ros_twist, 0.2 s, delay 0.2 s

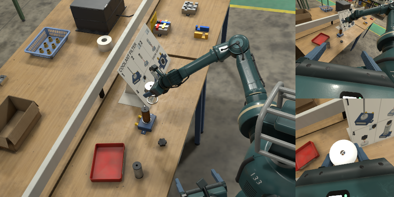R 521 -504 217, 64 -29 -71, -41 -91 0, 56. L 318 82 435, 28 -86 -44, -96 -29 -3, 110. Base. Camera 355 578 1390, 11 -66 -75, -99 -6 -9

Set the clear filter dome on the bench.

right_twist: {linear: {x: -0.130, y: -0.131, z: -0.198}, angular: {x: -0.02, y: 0.01, z: -0.18}}
right_gripper: {position: 0.049}
left_twist: {linear: {x: 0.000, y: 0.000, z: 0.000}, angular: {x: 0.00, y: 0.00, z: 0.00}}
left_gripper: {position: 0.110}
cmd_vel: {linear: {x: 0.000, y: 0.000}, angular: {z: 0.00}}
